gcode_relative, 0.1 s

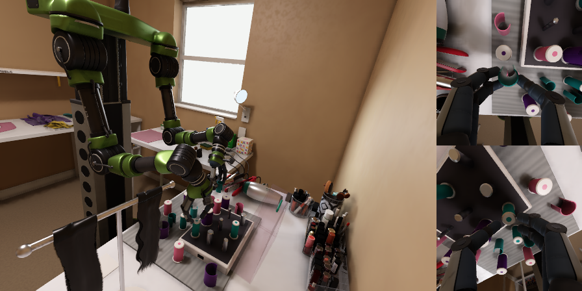R 559 -181 123, -1 -1 -100, -63 -77 2, 26, tips 0 -22 145, 12 21 146, -12 21 146. L 538 61 137, 19 -1 -98, -12 -99 -1, 21, tips 0 19 145, 12 -23 147, -12 -15 146. Base. Camera 811 -703 593, -34 88 -32, 91 40 12

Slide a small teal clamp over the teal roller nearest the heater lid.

T1 G91 G1 X-18.5 Y7.6 Z1.9 A0.0 B0.0 C2.5 S39.4
T2 G91 G1 X13.8 Y-17.0 Z6.0 A0.2 B0.1 C3.6 S6.8
T2 M100 (thumb) 0.0 -1.6 -0.3
T2 M100 (index) 0.0 1.2 -0.2
